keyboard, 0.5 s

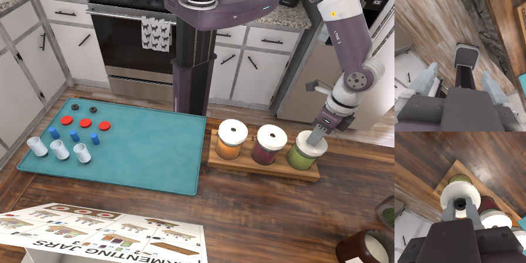R 387 491 413, 1 100 0, -73 0 -69, 25. L 494 341 766, 0 100 0, -77 0 -63, 94. Base. Camera 641, 6 76 64, 100 -8 0

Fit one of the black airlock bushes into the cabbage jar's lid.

R> f5 x9
